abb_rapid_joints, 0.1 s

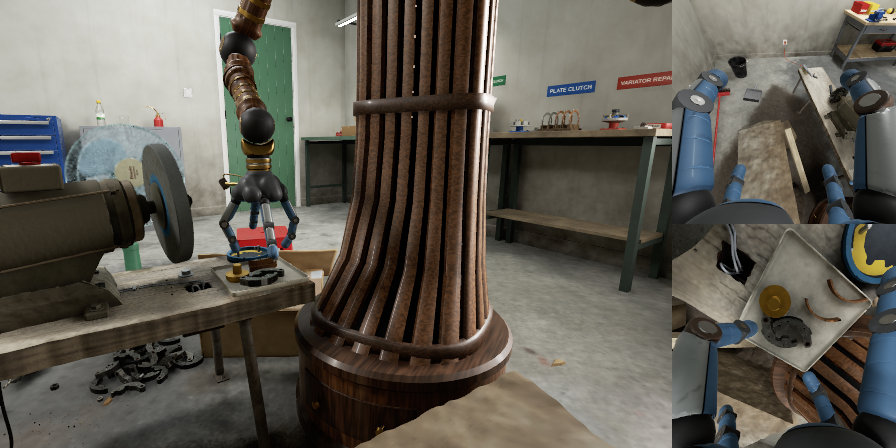R joints -82 -43 25 99 19 -61 -89, 272 -257 103, 1 0 -100, -80 60 0, 100, tips 0 -63 180, 146 0 158, 0 57 180, -140 0 163. L joints 80 31 -74 134 57 -75 128, 642 195 725, 66 -56 -50, -13 -74 66, 195, tips 0 110 179, 110 0 179, 0 -110 179, -110 0 179. Torso joints 417. Base. Camera 941 379 348, -83 -52 -21, -53 85 -1
T_ROB_R: MoveAbsJ [-82.0,-42.9,25.1,99.3,19.0,-60.8,-89.3], vmax, fine, tool0;
T_ROB_R: g_MoveTo 100.2;
T_ROB_R: Set_thumb [0.0,-63.0,179.9];
T_ROB_R: Set_index [145.6,0.1,158.0];
T_ROB_R: Set_middle [0.0,56.7,179.8];
T_ROB_R: Set_ring [-139.7,0.0,163.0];
T_ROB_L: MoveAbsJ [80.3,30.8,-74.5,133.7,57.2,-75.0,128.4], vmax, fine, tool0;
T_ROB_L: g_MoveTo 195.4;
T_ROB_L: Set_thumb [0.0,109.7,178.9];
T_ROB_L: Set_index [109.8,0.0,178.8];
T_ROB_L: Set_middle [0.0,-109.8,178.8];
T_ROB_L: Set_ring [-109.8,0.0,178.8];
Set_torso [417.0];
Set_base [0.0,0.0,0.0];

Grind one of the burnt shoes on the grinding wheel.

T_ROB_R: MoveAbsJ [-82.6,-42.3,25.6,98.1,19.4,-60.6,-89.9], vmax, fine, tool0;
T_ROB_R: g_MoveTo 107.7;
T_ROB_R: Set_thumb [0.0,-63.5,178.9];
T_ROB_R: Set_index [145.8,0.2,157.8];
T_ROB_R: Set_middle [0.0,64.3,179.3];
T_ROB_R: Set_ring [-146.1,0.0,156.7];
Set_base [0.1,0.0,0.0];
